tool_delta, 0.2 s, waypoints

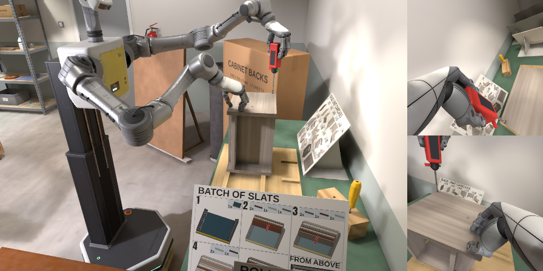R 119 432 1130, 11 93 34, 97 -3 -23, 24, tips 15 31 134, 24 70 136, 7 71 135, -11 72 131. L 324 273 1304, 7 100 -2, -69 6 72, 35, tips 12 -9 136, 25 -60 136, 7 -61 137, -11 -53 131. Base. Camera 1509, -1 45 89, 100 3 0

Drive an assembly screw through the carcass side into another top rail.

R495500514504502502501t500500500i500500500m500500500r497508504 L500498509500501503485t495451490i494527485m499516492r500501500 B500500500
